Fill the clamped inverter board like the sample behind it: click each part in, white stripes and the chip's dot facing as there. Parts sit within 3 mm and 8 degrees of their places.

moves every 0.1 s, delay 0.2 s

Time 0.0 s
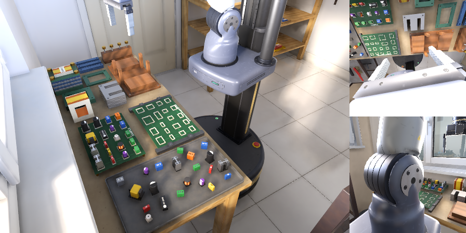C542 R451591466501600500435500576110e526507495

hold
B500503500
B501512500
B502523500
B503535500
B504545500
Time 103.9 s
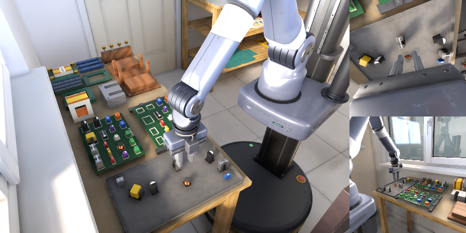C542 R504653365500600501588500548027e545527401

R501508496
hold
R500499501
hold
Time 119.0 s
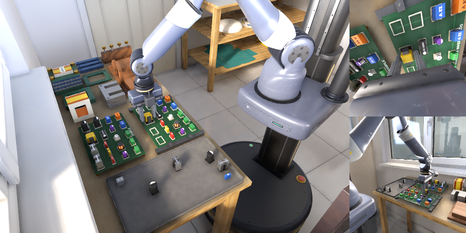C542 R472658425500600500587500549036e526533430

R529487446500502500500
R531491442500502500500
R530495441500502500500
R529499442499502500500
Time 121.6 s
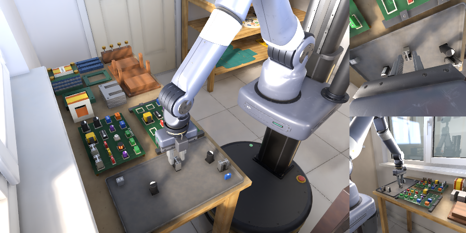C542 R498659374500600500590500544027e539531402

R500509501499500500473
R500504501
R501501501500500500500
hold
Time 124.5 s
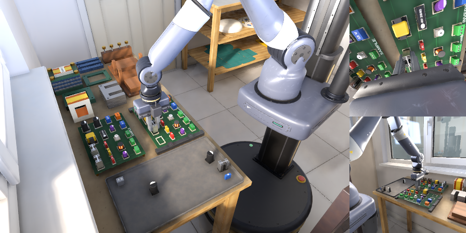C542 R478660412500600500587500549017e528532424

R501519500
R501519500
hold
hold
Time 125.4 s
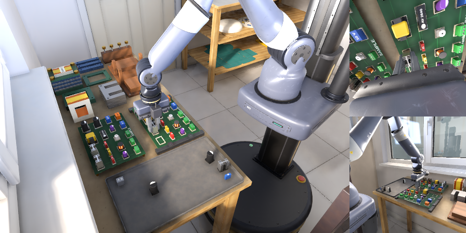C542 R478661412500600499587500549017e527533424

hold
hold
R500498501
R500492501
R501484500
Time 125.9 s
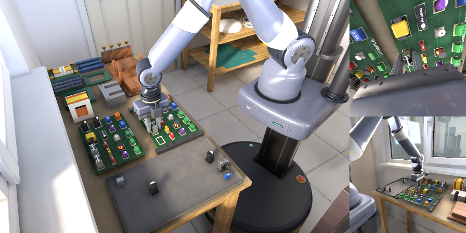C542 R478660412500600499587500549026e527533423

R501479500
R503479499500498500503
R512483493500492500500
R523489484501484500500
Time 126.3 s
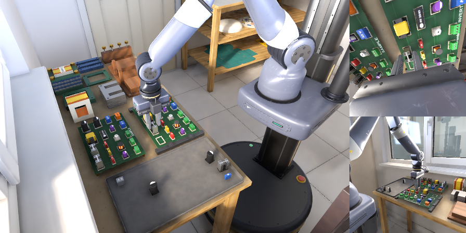C542 R478655412500600499587500549026e530530424

R535493476501475500500
R544494470500468500500
R548496467500465500500
R548498467500464500500
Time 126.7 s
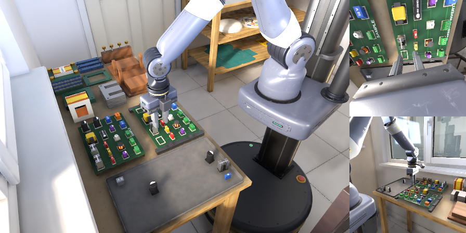C542 R489649404500600500569500572029e541522420

R548500467500464499500
R548502467500464499500
R548504467499464500500
R547505468499466500500
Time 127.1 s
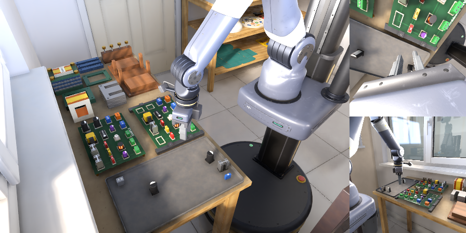C542 R510648389500600501522499597029e551518412

R543507470500469499500
R535510475500474499500
R523511484500483500500
R512510492499491500500
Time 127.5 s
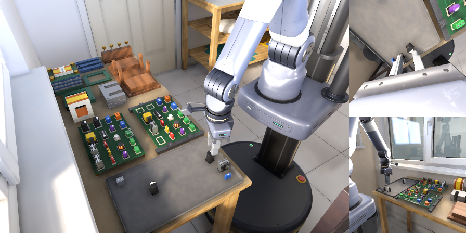C542 R528651377500600500478500598029e558518406

R505506498499496499500
hold
hold
hold
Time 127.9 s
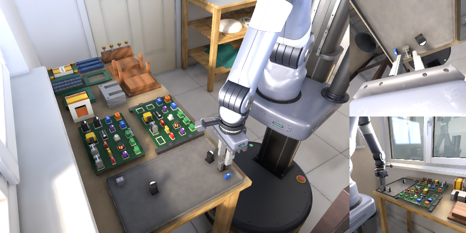C542 R534655372500600500461500592029e559520401

hold
hold
R499500500
hold
hold
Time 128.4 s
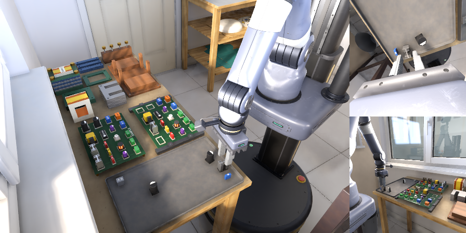C542 R534655372500600500461500592029e559520401

hold
R500506500
R500512500
R500515500
R499516500
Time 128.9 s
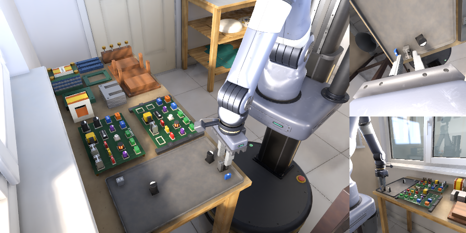C542 R534657372500600500461500592029e557521399

R500514501
R500509501500500500471
R500504501
hold
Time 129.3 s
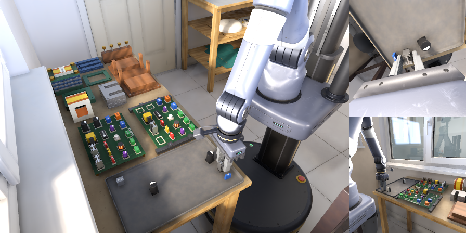C542 R534662372500600500461500592029e555525396

hold
R500498501
R500491501
R499483501500502500500
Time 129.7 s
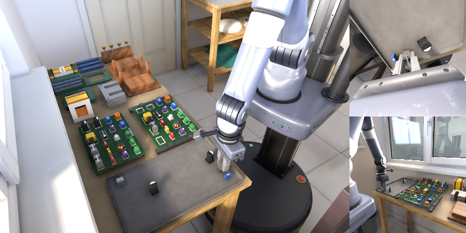C542 R534663372500600500461500592017e554525395

R493473505500507500500
R483467511500514500500
R471470518500524500500
R462477523500532500500
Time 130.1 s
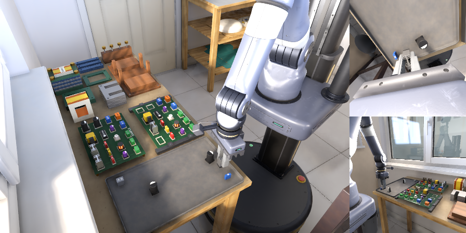C542 R531655373500600500468500595017e558519404

R456485525500536500500
R456491526500537500500
R456497526501537500500
R456501526501537501500
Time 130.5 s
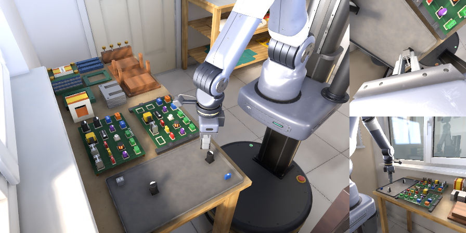C542 R515646383501600499516501599017e553518413

R456506526500537501500
R457511525500536501500
R462518522500532500500
R468523519500527500500
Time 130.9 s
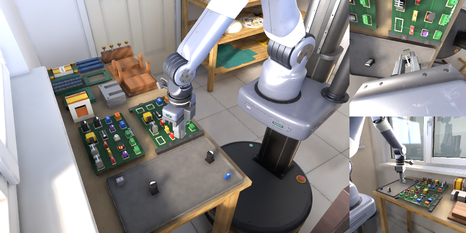C542 R498647392500600500560500580017e545521416

R481521512500517501500
R492516505500507501500
R499508501
R500503500500500500500
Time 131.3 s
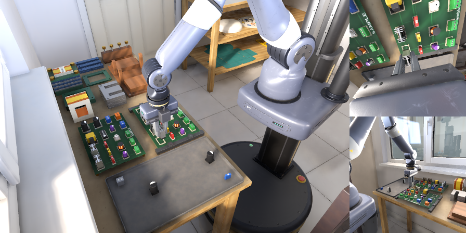C542 R484655400501600500587500550017e533529418

hold
hold
hold
hold
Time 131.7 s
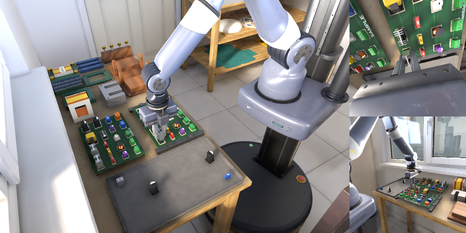C542 R484658401500600500587500549017e531531417

hold
R502499501
hold
R501499500
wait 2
R500502500
R500505500
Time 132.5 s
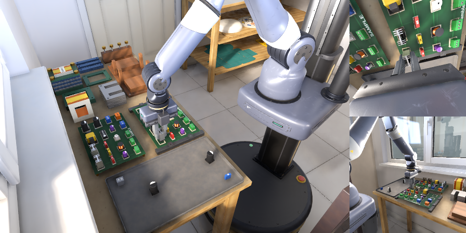C542 R484658400500600500587500549017e532530417

R500508500
R500509500
R500512500
R500516500
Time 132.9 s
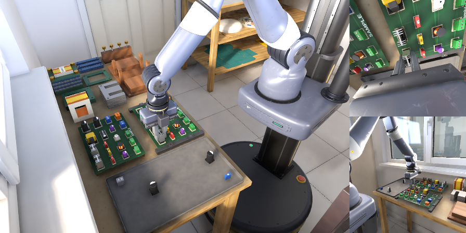C542 R484660400500600500587500549017e530532417

R501518500
hold
hold
R501509500
